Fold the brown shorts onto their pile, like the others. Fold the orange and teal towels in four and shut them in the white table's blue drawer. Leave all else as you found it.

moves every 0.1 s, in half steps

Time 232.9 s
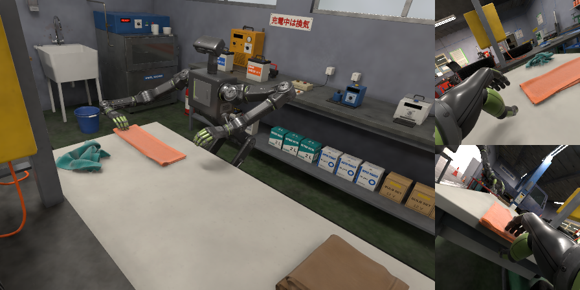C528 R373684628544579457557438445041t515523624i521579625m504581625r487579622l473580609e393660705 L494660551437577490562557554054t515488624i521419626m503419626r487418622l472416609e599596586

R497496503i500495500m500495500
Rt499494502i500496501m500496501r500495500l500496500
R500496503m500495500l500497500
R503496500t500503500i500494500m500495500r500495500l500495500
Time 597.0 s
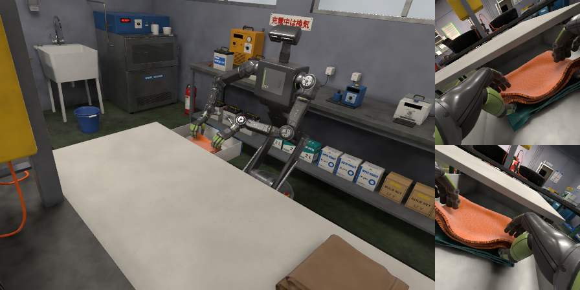C528 R486703657494591459435466432041t515519624i521575625m504575625r488576622l472577609e519638761 L517704632460592493566534568041t515481624i521425625m504425625r487424622l473423609e623669619

R503494500t500495500i500505500m500505500r500505500l500505500 L502496499t500505500i500495500m500495500r500495500l500495500
R503494500t500496500 L500494500t500504500
Rt500494500i500506500m500505500r500506500l500506500 L501494502t500506500i500494500m500494500r500494500l500495500
R502494499 L501494502l500496500
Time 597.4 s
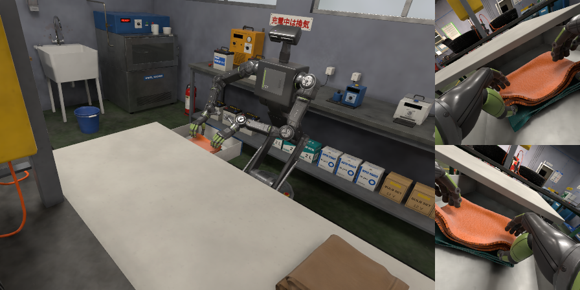C528 R486703657494591459435466432052t515513624i521580625m504581625r488581622l472584609e519637762 L516704632460591493566534568053t515487624i521420625m504419625r487419622l472417609e623669619

R503494500t500494500i500506500m500505500r500506500l501503500 L503494500t500506500i500494500m500494500r500495500l501497500
R504494502t500496500m500504500 L504494502l500498500
Rt500495500i500505500m500506500r500505500l500504500 L504496502t500505500i500495500m500495500r500495500l500495499
R503494503 L504496502
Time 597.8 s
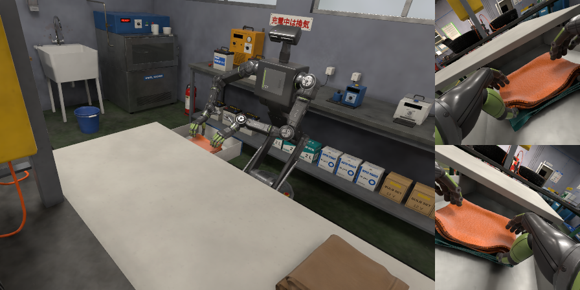C528 R486702658494591459435466432065t515507624i521587625m504587625r488588622l473588609e519637762 L517703632460591493566534568065t515493624i521413625m504413625r487413622l473412609e623669619

R503494503t500495500i500505500m500505500r500505500l500506498 L504496502t500505500i500495500m500495500r500494500l500494498
R504494502 L504496502l500497499
R504494502t500494500i500505500m500505500r500505500l500505498 L504494502t500506500i500495500m500495500r500495500l500496498
R504494502t500496500 L504492502l500497499e498498494
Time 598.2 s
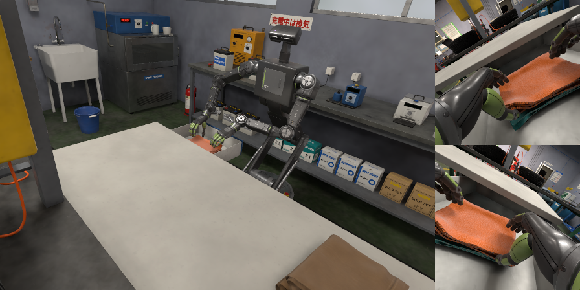C528 R486701658494591459435466432076t515501624i521592625m504592625r488593622l472594607e519636763 L517702633460591493566534568076t515498624i521408625m504408625r487407622l473406607e623669619

R504494502t500494500i500505500m500506500r500505500l500504498 L504494502t500506500i500495500m500494500r500495500l500496498
R504494502i500504500 L504494502
R504494502t500495500i500505500m500505500r500505500l500504498 L505494503t501505500i500494500m500495500r500495500l500496498
R504494502r500504500l500502499 L504494502
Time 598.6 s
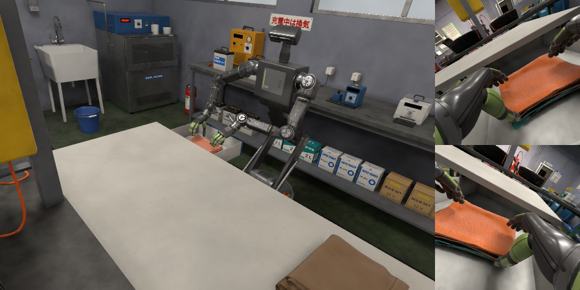C528 R487700659494591459435466432089t515495624i521598625m504598626r488599622l472599605e519635763 L518701633460591493566534568089t515505624i521401625m504402625r487401622l473404607e623669619

R504492502t500496499i500504500m500505500r500505500l500503499 L504494502t500505499i500496500m500495500r501495500l499493497
R504492502i500503500 L504494502t500503500i500497500
R504494502t500495499i500505499m500505500r500505500l500504498 L504494502t500505499i500496499m500495500r500495500l499496498
R504494502 L504494502m500496500r500496500
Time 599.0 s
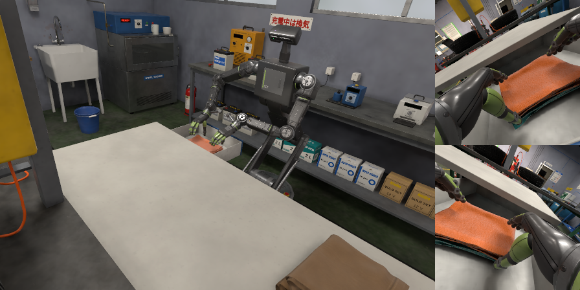C528 R487699659494591459435466432096t515490623i521604625m504604626r487604622l472602603e518634764 L518700634460591493566534568096t515511623i522395625m504396625r488396622l472397603e623669619

R504492502 L504492502
R504490502 L504490502
R504492502 L504492502
hold
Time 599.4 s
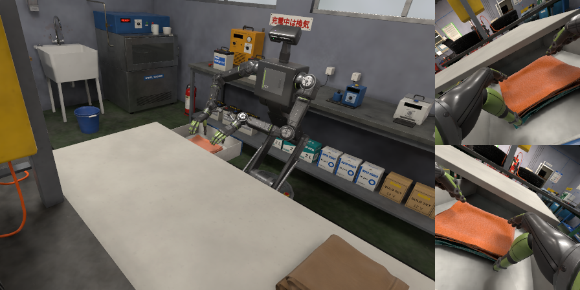C528 R488698660494591459435466432096t515488623i521606624m503606626r487607622l472604602e518633765 L519699634460592493566534568096t515512623i521396625m504394625r488393622l472396602e624669619

hold
hold
R503484500 L503484500
R503470500 L503470500
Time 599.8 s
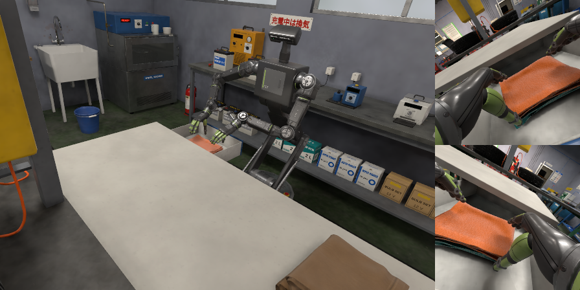C528 R488696660494591459435466433096t515488623i521606624m503606626r487607622l472604602e518633765 L519697634460591493566534568096t515512623i521396625m504394625r488393622l472396602e624669619

R501458502 L503460500
R504450502 L504452502500500503500
R507444505498500501500e488456513 L504444499e489492491
R511438507498502504500e492454515 L506440495497500503500e487490488
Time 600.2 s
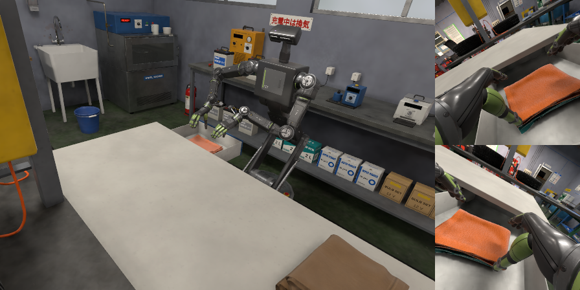C528 R489685661493591459435465433096t515488623i521606624m503606626r487607622l472604602e516625767 L519686634459591492565535567096t515512623i521396625m504394625r488393622l472396602e622669618

R519436510498502507500 L511436488495500504500e493492485
R527438514496500508500 L517440483497500505500e499494483
R531456518496500508500 L520454478495500504500
R534474518496502508500 L523470475495500504500
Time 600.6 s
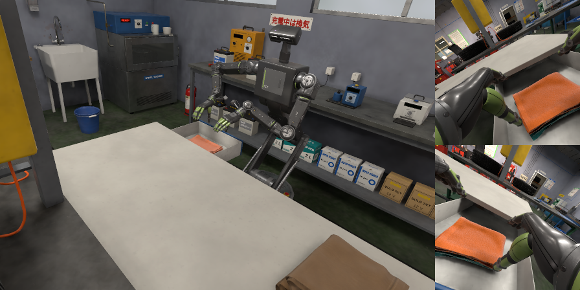C528 R494674664487589457436460434096t515488623i521606624m503606626r487607622l472604602e516615772 L523675630456589489564539566096t515512623i521396625m504394625r488393622l472396602e622667613

R537490519496502508500 L529482470494498505500
R541498520498502510500 L536490465493498504500
R544502521498502510500 L540494461493500504500
R545504519496502508500 L545494457494500505500e548496464
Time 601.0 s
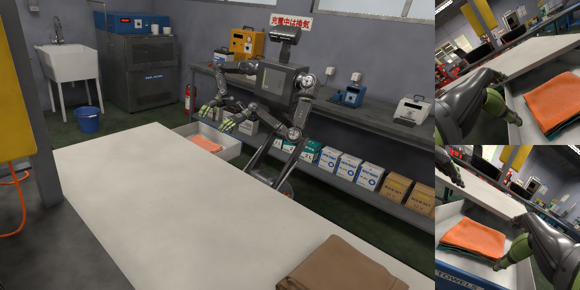C528 R502674668481588455438454436096t515488623i521606624m503606626r487607622l472604602e517613774 L529673623454587485562544565096t515512623i521396625m504394625r488393622l472396602e630667608

R547504521496502508500 L548496454494498505500e553492463
R547504521499502508500 L549496453493498504500e557490465
R545506519499502508500 L549496453493500504500e559488468
R544508518496502508500 L548498454493500504500e561486469
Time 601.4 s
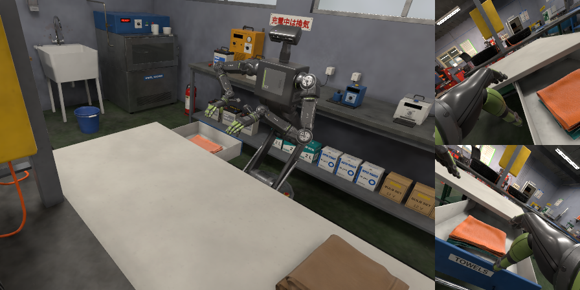C528 R512676673474585454440448439096t515488623i521606624m503606626r487607622l472604602e520614776 L541672611451585480560550562096t515512623i521396625m504394625r488393622l472396602e643665600

R541508518496502508500 L547500457493498504500e558484472
R540510516496504508500 L546500458494498505500e557482475
R539516514496504508500 L544502460494498505500e559480476
R537518513495502510500 L544504460494500502500
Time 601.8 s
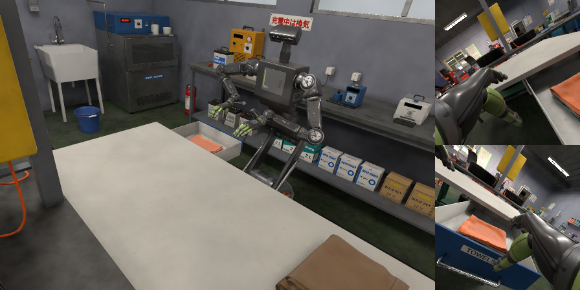C528 R521679677467581452443442442096t515488623i521606624m504606626r487607622l472604602e524620778 L550673602448582475558555560096t515512623i521396625m504394625r488393622l472396602e656661594

R537522513495502510500 L543504458494500502500
R537526513495502510500 L543506458494498505500
R533528511498502510500 L544508460494498505500
R532530510496502508500e528538499 L544508460493498504500
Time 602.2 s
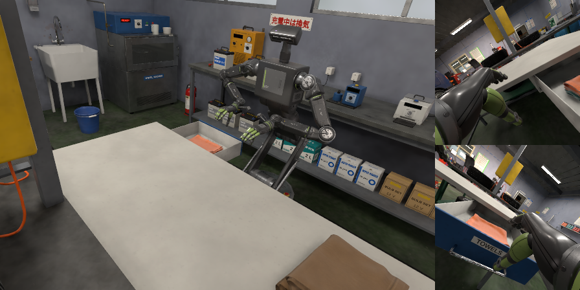C528 R528684679461577450446436445096t515488623i521606624m503606626r487607622l472604602e531628779 L560674593446579471556559558096t515512623i521396625m504394625r488393622l472396602e669655591

R529534507495502510500e529540497 L543508458493498504500
R527538504495502510500 L542508459493498504500
R525544502495504510500 L543510461493498504500
R525552502493504511500 L545514464493498504500e545462491
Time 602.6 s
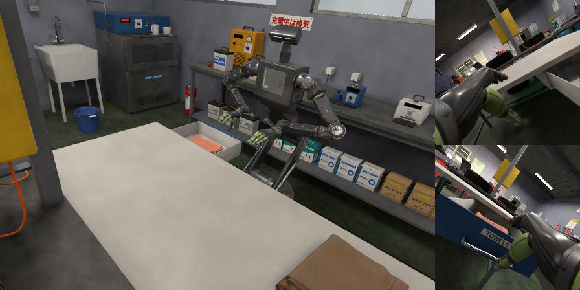C528 R534694680454571447450430449096t515488623i521606624m504606626r487607622l472604602e538638778 L570677584444576466553564555096t515512623i521396625m504394625r488393622l472396602e681648589

R521558500495504512500 L545514464491498505500
R516562497495504512500 L542512467491498505500
R509556495495502507500 L539512472493498504500
R500548494497500503500 L535512476494500502500
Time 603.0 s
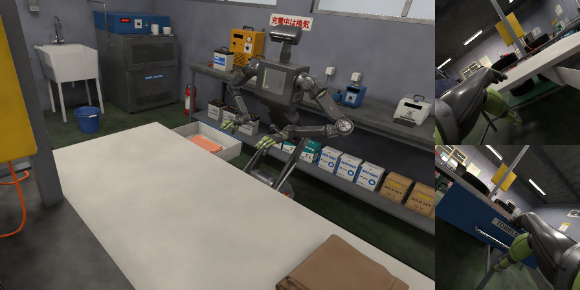C528 R536706680447565445454424454096t515488623i521606624m504606626r487607622l472604602e547649774 L579679577442571460550569552096t515512623i521396625m504394625r488393622l472396602e689641588

R496540493498500501500 L526510481497500503500
R494530492 L518506487497500503500
R496516495500500500500 L509502495
hold
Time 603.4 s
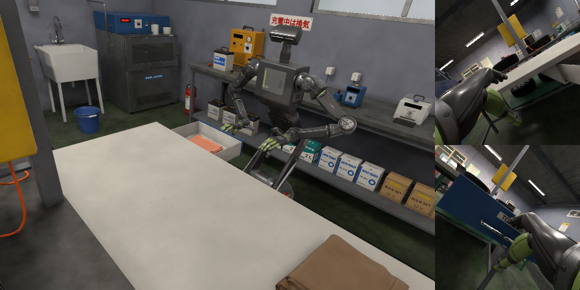C528 R536712678447564445455423454096t515488623i521606624m503606626r487607622l472604602e549653771 L583681575441570459549571551096t515512623i521396625m504394625r488393622l472396602e692637588

L499500498
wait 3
R497500500 L497500500
R494502500 L496502498
hold
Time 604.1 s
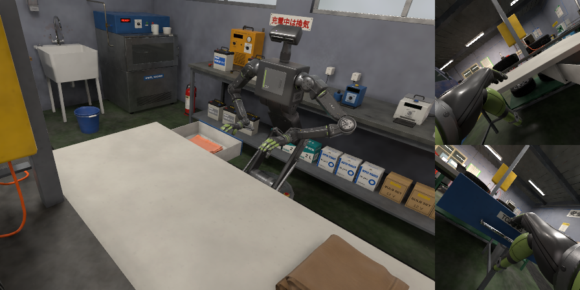C528 R535712678447564445455423454096t515488623i521606624m503606626r487607622l472604602e549653771 L582681575441570459549571551096t515512623i521396625m504394625r488393622l472396602e692638588

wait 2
R497498497
R493498495
R491500492
R491500492
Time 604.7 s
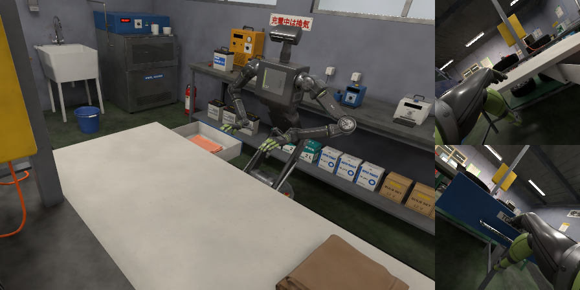C528 R534712677447564445455423454096t515488623i521606624m503606626r487607622l472604602e549653771 L582681575441570459549571551096t515512623i521396625m504394625r488393622l472396602e692638588

R491500492
R491500489
R488500486
R483500483m501502500
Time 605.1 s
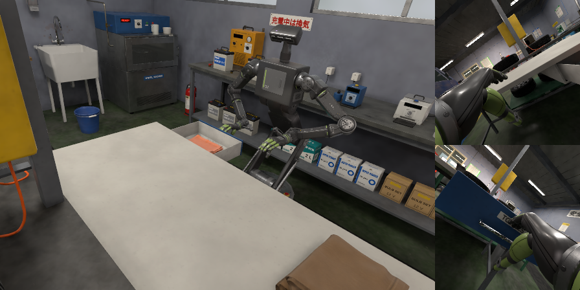C528 R533712676446564445455423454096t515488623i521605624m503604625r487607622l472604602e548654770 L582681575441570459549571551096t515512623i521396625m504394625r488393622l472396602e692638588

R476500478m501503500 L496500498
R471502472m501505499
R468502469m502505499
R467500468m502506499
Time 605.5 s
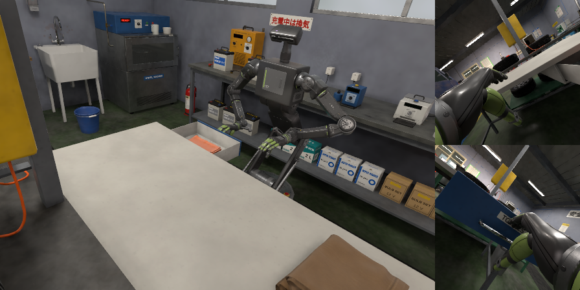C528 R529712673446563444456422455096t515488623i521605624m503604625r487606622l472604602e547655768 L582681575441570459549571551096t515512623i521396625m504394625r488393622l472396602e692638588

R465500465
R462502461i500502499m501507499
R459502458
R458500457
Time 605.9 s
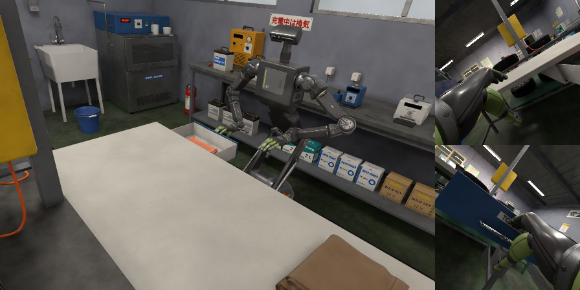C528 R523712667446563444456422455096t515488623i521605625m504604625r487606622l472604602e546657764 L582681575441570459549571551096t515512623i521396625m504394625r488393622l472396602e692638588

R455500454m501508500
R454502452r500501499
R453502454i500504499m502509500
R453502454i500503499m502510500
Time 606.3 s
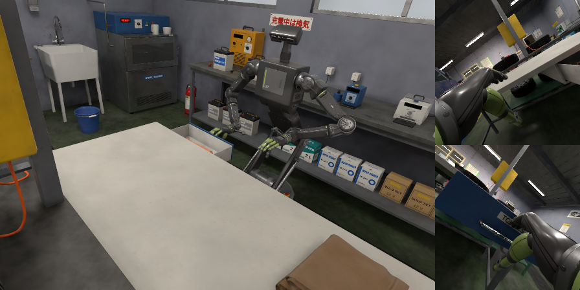C528 R515712658446563444456422455096t515488623i521604625m504604625r487607621l472604602e543659759 L582681575441570459549571551096t515512623i521396625m504394625r488393622l472396602e692638588

R454502452
R454502452m502510499
R454502452
R454502452m502510499
